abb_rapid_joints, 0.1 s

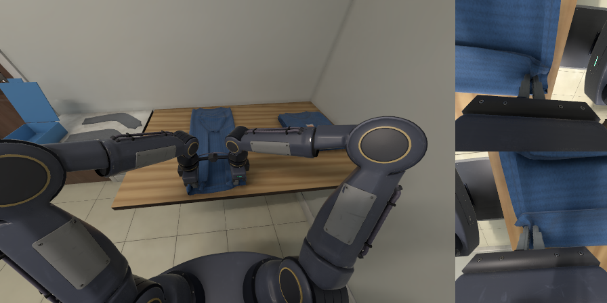R joints 0 29 34 105 -36 67 -39, 407 -80 22, 0 0 -100, 100 0 0, 8. L joints -19 25 8 105 -25 61 -50, 409 86 20, 1 0 -100, -100 0 -1, 6. Torso joints 338. Base. Head -6 45. Camera 54 -9 555, 70 -7 -71, -11 -99 0
T_ROB_R: MoveAbsJ [0.3,28.9,34.1,104.8,-35.9,66.9,-39.2], vmax, fine, tool0;
T_ROB_R: g_MoveTo 7.7;
T_ROB_L: MoveAbsJ [-19.0,25.0,7.6,105.3,-24.7,60.8,-49.6], vmax, fine, tool0;
T_ROB_L: g_MoveTo 5.5;
Set_torso [338.5];
Set_base [0.0,0.0,0.0];
Set_head [-6.1,45.1];

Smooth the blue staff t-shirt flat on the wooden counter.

T_ROB_R: MoveAbsJ [-0.1,27.0,34.6,104.6,-35.5,67.8,-39.3], vmax, fine, tool0;
T_ROB_R: g_MoveTo 6.5;
T_ROB_L: MoveAbsJ [-19.6,23.6,8.0,104.6,-24.5,62.7,-49.5], vmax, fine, tool0;
T_ROB_L: g_MoveTo 0.0;
Set_base [-0.1,0.0,0.0];
Set_head [-6.0,45.1];
